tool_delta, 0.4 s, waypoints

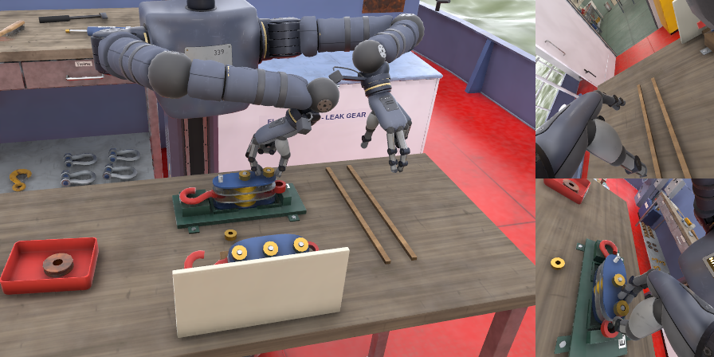R 27 641 1040, 0 100 1, -97 0 23, 30, tips 15 24 124, 24 69 125, 6 70 125, -10 40 66, -21 40 58. L 280 592 1043, 1 100 -2, -48 2 88, 96, tips 16 12 123, 24 -106 124, 7 -106 126, -10 -40 66, -21 -39 60. Base. Camera 734, 2 54 84, 100 -4 0

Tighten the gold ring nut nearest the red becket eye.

R501501500500501396499t500500500i500500500m500499500r500500500l500500501 L500500499500500500500t500500500i500500500m500500500r500500500l500500500 B500500500
